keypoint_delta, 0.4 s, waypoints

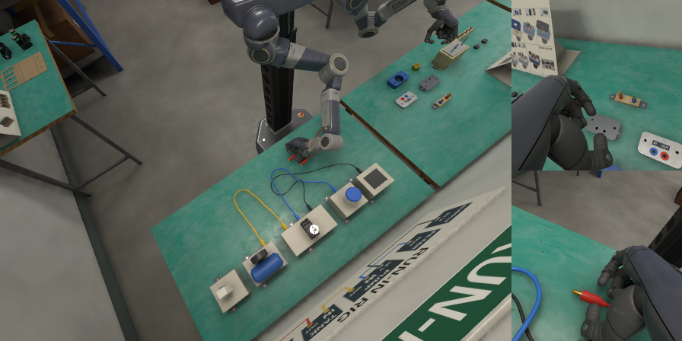R 62 990 469, -30 93 -22, -60 0 80, 14, tips 17 26 106, 17 67 107, 7 44 74, -10 41 66, -21 39 59. L 678 775 854, -8 93 -36, -98 0 20, 14, tips 17 -26 107, 17 -67 108, 6 -43 74, -10 -40 66, -22 -39 59. Base. Camera 1004, -10 92 38, 99 11 0

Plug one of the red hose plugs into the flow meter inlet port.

R500514500496500505504500495t500504500i500494500m500500500r500500500l499500500 L500501500495499501504499499t500500500i499500501m500500500r500500500l500500500 B500500500
